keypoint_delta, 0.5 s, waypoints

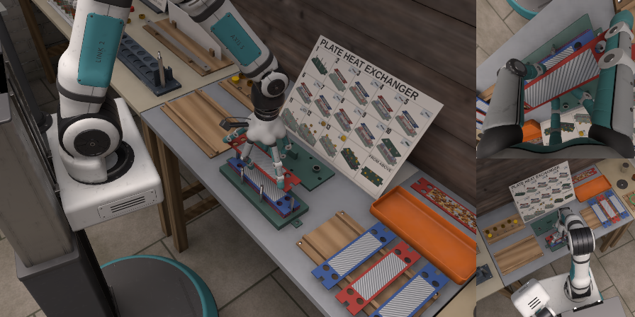R 78 772 767, -1 100 1, 76 0 65, 59, tips 0 -38 147, 106 -35 135, 22 30 147, -22 30 147, -101 -33 138. Base. Camera 886, 1 71 70, 100 -2 0

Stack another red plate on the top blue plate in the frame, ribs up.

R508505487509500513492500487t500505498i500500500m499496499r501495499l501501501 B500500500
